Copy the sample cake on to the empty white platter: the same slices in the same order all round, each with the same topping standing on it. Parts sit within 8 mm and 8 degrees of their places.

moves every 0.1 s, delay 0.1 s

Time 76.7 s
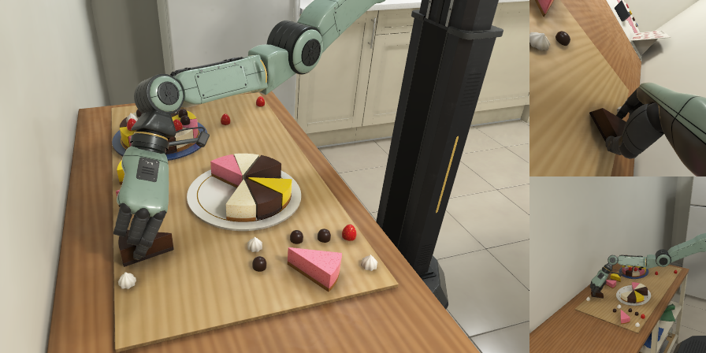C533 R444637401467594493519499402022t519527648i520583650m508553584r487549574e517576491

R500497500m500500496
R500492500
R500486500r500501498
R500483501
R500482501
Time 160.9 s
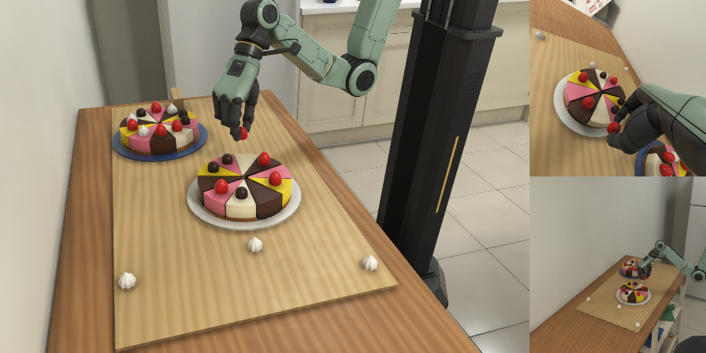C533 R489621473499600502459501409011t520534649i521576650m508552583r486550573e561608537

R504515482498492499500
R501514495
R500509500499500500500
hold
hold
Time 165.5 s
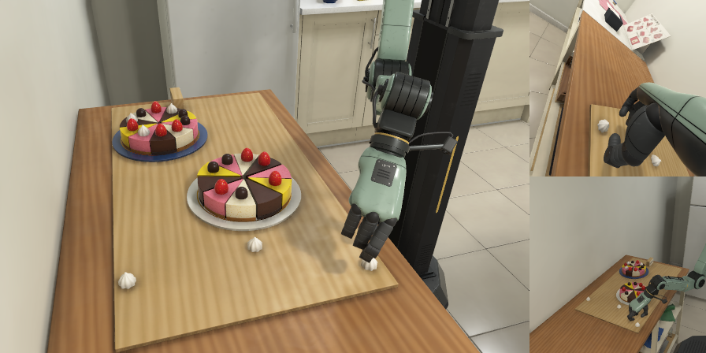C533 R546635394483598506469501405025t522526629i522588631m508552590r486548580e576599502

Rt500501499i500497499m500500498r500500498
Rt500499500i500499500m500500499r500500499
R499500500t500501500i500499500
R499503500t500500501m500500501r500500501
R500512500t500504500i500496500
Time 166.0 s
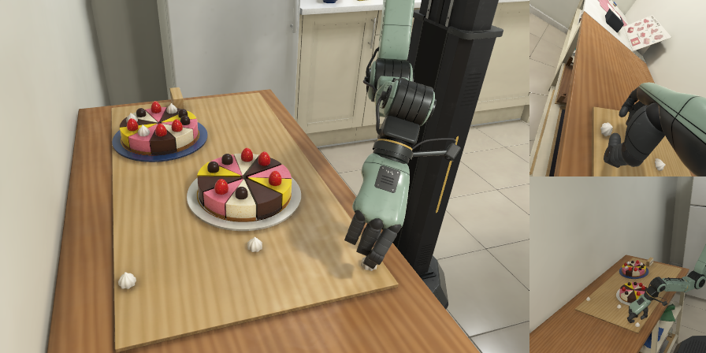C533 R546636394483598505470500405023t522527628i522586630m508552589r486548579e576599503

R500519501t500505500i500495500
R500517501
R500512500i500495500
R500508500i500495500
R500505500t500501500
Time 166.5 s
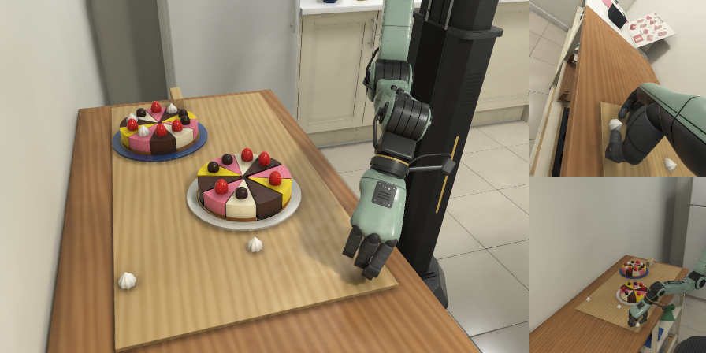C533 R547644394484598505469500405015t522532629i523579630m508552590r486548580e576600504

Rt500502500i500495500
Rt500504500i500495500
Rt500504500i500495500
Rt500499500i500499500
Rt500501499i500498499m500500498r500500498
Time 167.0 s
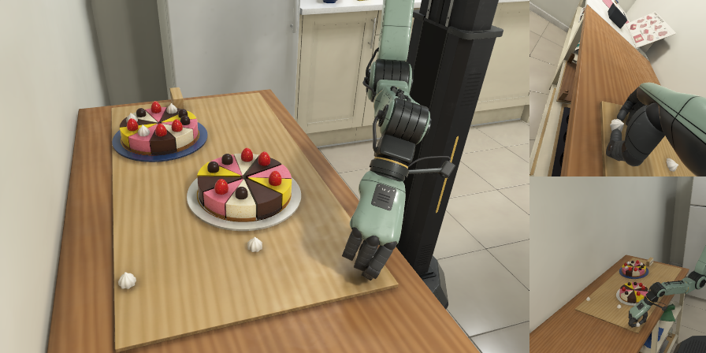C533 R547644394483599505469500405010t522534629i524575631m508552590r486548580e577600504

Rm500500496r500500496
Rt501503499i501497499
Rm500500496r500500497
Rm500500497r500501497
R500499500m500500497
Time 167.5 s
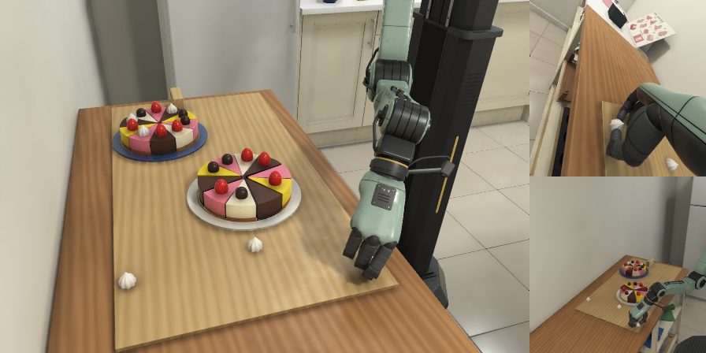C533 R546644394484599505469500405010t522535629i524575631m508552585r486549575e577600505

R500496500
R500492500
R500486500
R500483500
R500483500
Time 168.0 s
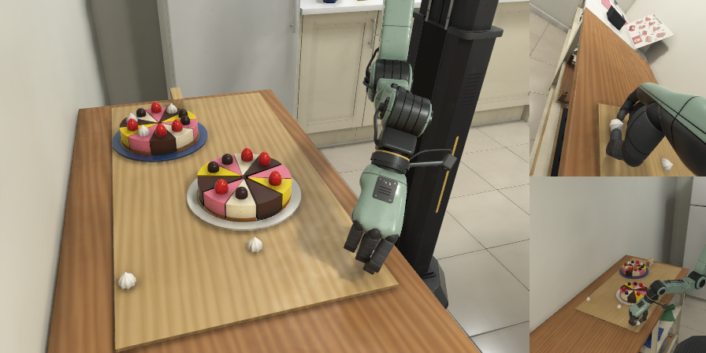C533 R546639394483599505470500405009t523535629i524575631m508552583r486549573e576600504

R500487500
hold
R500499500
hold
hold
R494491509500504500500
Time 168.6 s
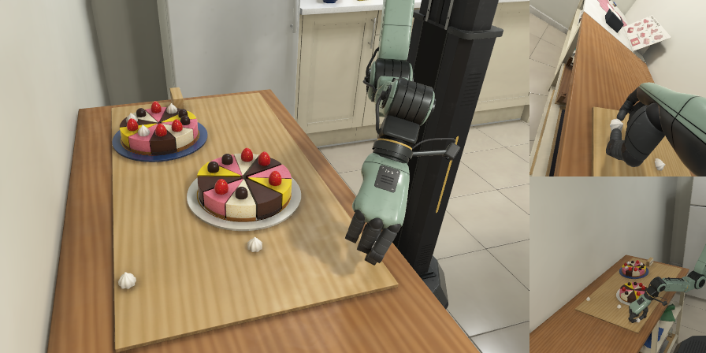C533 R547635394483599505470500405009t523535629i524575631m508552583r486549573e576600503

R486481520500508500500
R477477534500512500500
R469478545501517500500
R465481551501519500500
R465484552501520500500
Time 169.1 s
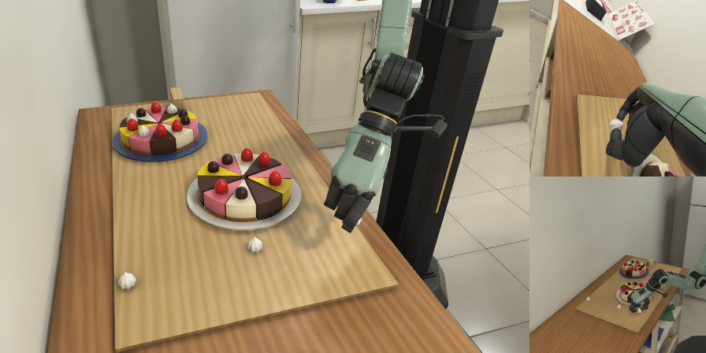C533 R535625410485599508450499414009t523535629i524575631m508552582r486549573e575604512

R464487553501521500500
R464489553502520500500
R464492553502520501500
R465495551501520501500
R471504543501516500500
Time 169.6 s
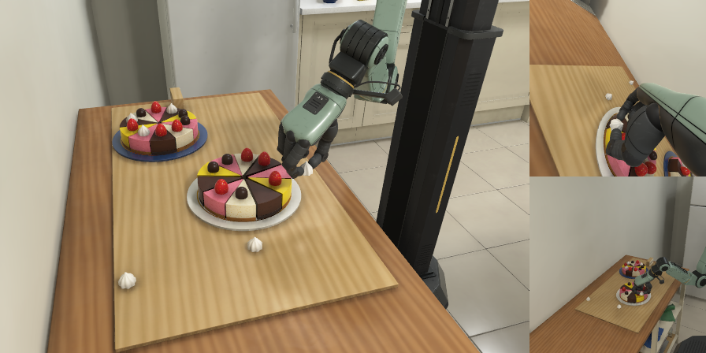C533 R516619439489599513421499438009t523535629i524574631m508552582r486549573e572607522

R477514534502513500500
R483523524502509501500
R489527515501506501500
R495523508
R499516503
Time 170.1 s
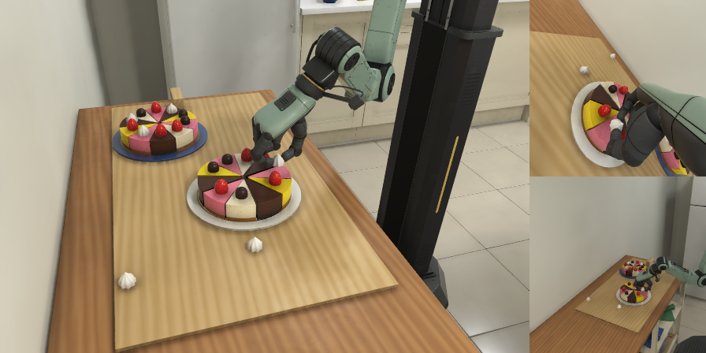C533 R506629454492599515411500454009t523535629i524574631m508552582r486549573e574609530

R500508501
hold
R500500500
hold
Ri500498499
R500501500t500501500i500499500
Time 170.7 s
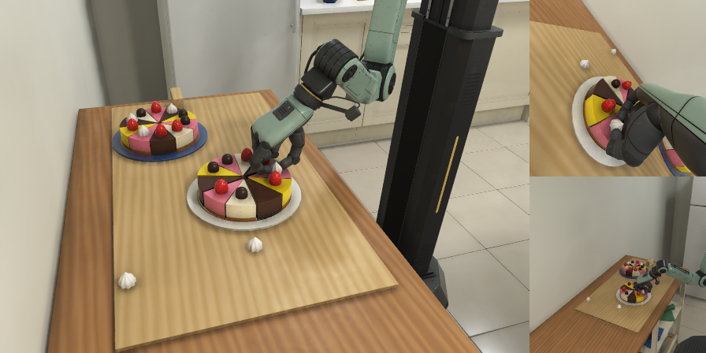C533 R506632454492598516411500454009t523535629i524575631m508552582r486549573e574610531

Rt500499500i500501500
R500501500
Rt500498500i500501500
R500499500t500498500i500501500
R500495500t500496501i500504500
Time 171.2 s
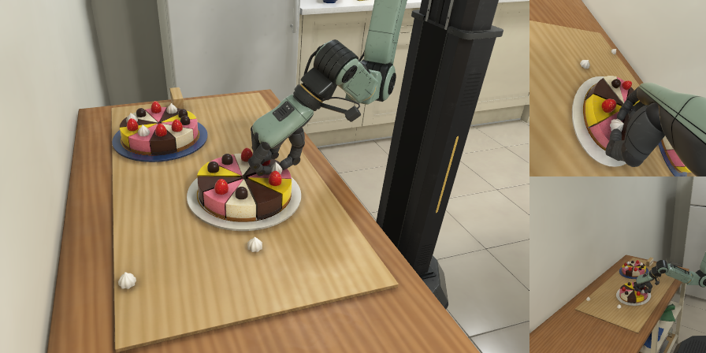C533 R506632454492598516411500454012t523533629i524576631m508552582r486549573e574610531

R500485498t500494500i499508499m500500502r500500502
R499476494499498500500t500493500i499509499m500500504r500499504
R495474480498494499500t500496499m500500505r500499505
R492476467498490498500t499499500i499503500m500500505
R490484459497487497500r500500502
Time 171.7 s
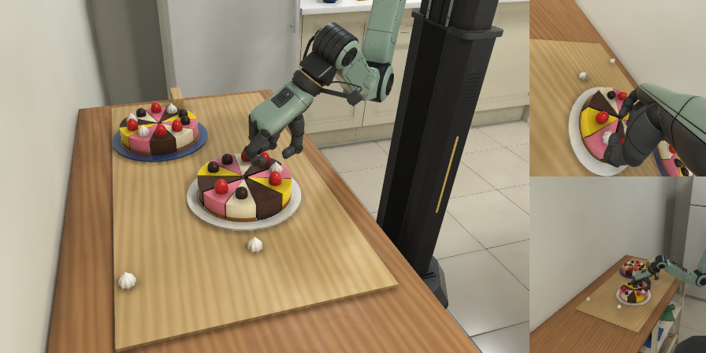C533 R504621446492599513415500447024t523526629i523586630m508552588r486548578e569607523

R489494455496486497500r500500501
R488507451495485497500r500500501
R488517448495483496500
R488523449495483496500
R488526452495485496500
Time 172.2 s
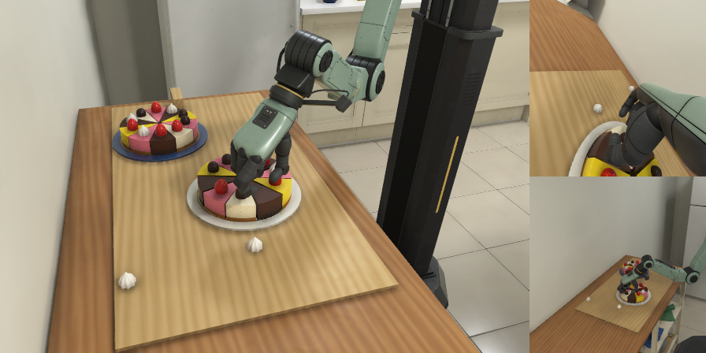C533 R498626418497600505435502424023t522527629i522586630m508552589r486548579e559599509

R491526463496489497500
R494523476496492499500
R497515488497496500500
R499505496498499500500
hold
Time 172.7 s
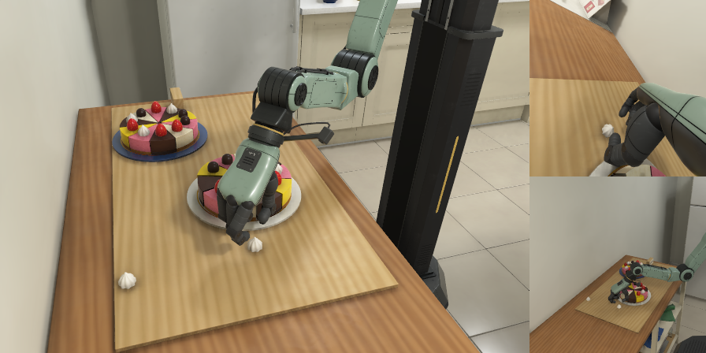C533 R495635406500600501445501416023t522527629i522586630m508552589r486548579e554595503

hold
hold
R501510501t500501500i500499500
R501519501t500505500i500496500
R500520500i500495500
